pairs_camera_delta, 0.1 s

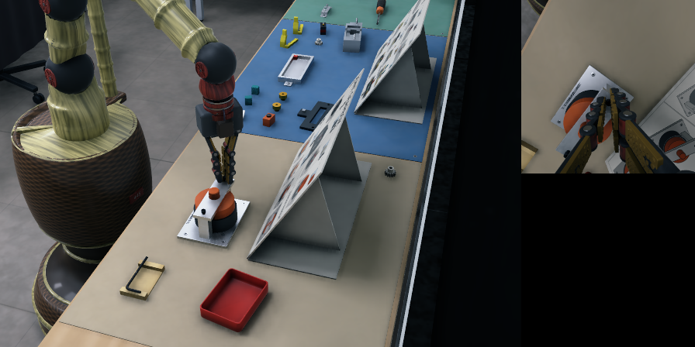R -85 -1 1402, 2 79 61, 93 -23 28, 7. Base. Camera 933, -2 -80 -60

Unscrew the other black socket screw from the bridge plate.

position x=+0 y=+0 z=-1 rotation rx=-1.0 ry=-25.1 rz=-19.1 grip=+1 | base forward=+0 left=+0 turn_left=+0.0
